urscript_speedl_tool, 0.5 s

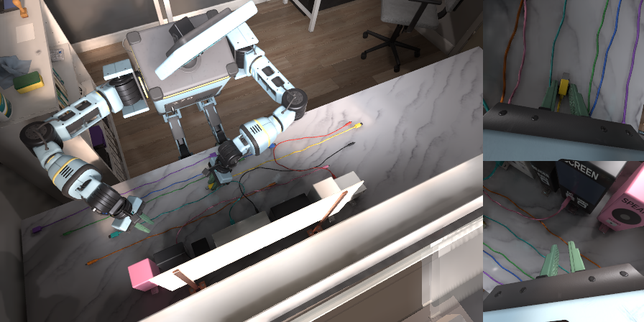R -333 971 294, 39 91 -14, -33 0 -94, 20. L -124 1054 493, -38 90 -19, -44 0 90, 23. Base. Camera 1069, 0 87 50, 100 0 0

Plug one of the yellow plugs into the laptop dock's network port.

speedl(in_tool([0.000, 0.000, 0.000, 0.00, 0.00, 0.00]), a=5) # right
rq_move(209) # right
speedl(in_tool([0.005, 0.000, -0.013, 0.00, 0.01, 0.00]), a=5) # left
rq_move(255) # left
set_base([0.000, 0.000, 0.000])
